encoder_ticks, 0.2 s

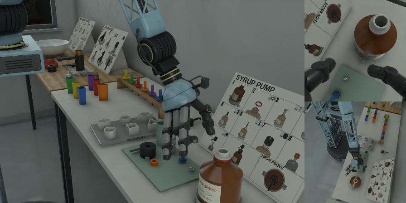R joints 53 42 3 114 24 -7 78, 518 -581 164, 30 -42 -86, -89 -45 -9, 58, tips 0 -50 175, 30 125 157, 0 31 161, -30 124 157. Torso joints 619. Camera 40 -1246 576, 41 84 -36, 90 -44 0
2653,2525,2077,3340,2322,1966,2937,58,0,-50,175,30,125,157,0,31,161,-30,124,157,619

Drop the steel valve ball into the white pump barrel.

2639,2531,2059,3323,2327,2026,2934,41,0,-39,161,30,124,157,0,25,161,-30,124,158,619
